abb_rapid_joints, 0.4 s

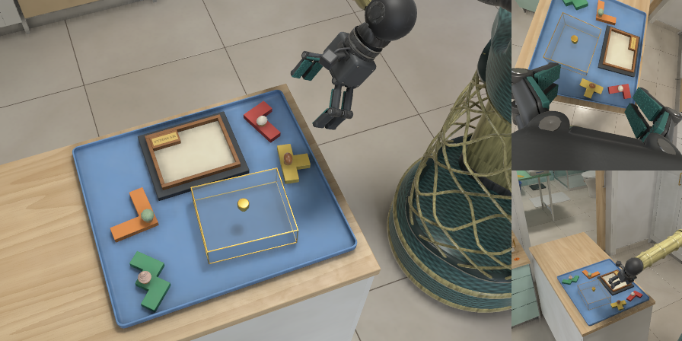R joints 150 64 45 137 81 89 100, 572 -358 1052, 42 -35 -84, -59 -81 4, 112. Torso joints 549. Camera 1276 27 2034, -44 -32 -84, -59 81 0
MoveAbsJ [150.1,64.3,44.9,137.2,81.3,89.2,99.5], vmax, fine, tool0;
g_MoveTo 111.9;
Set_torso [548.6];

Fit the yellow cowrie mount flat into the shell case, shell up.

MoveAbsJ [148.2,71.1,43.1,135.7,84.8,84.2,93.0], vmax, fine, tool0;
g_MoveTo 112.0;
